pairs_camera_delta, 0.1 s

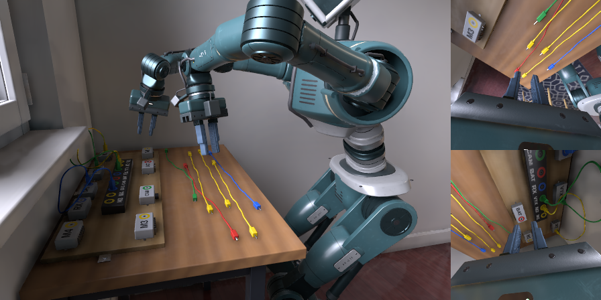R -248 -61 936, -27 80 53, -95 -14 -28, 23. L -37 -2 736, 16 98 8, 76 -17 63, 23. Base. Camera 1155, 0 -95 -30

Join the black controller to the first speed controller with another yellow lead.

R: position x=+0 y=+0 z=+1 rotation rx=-0.1 ry=+0.0 rz=+0.0 | L: position x=+0 y=+0 z=+0 | base forward=-6 left=-2 turn_left=-5.3
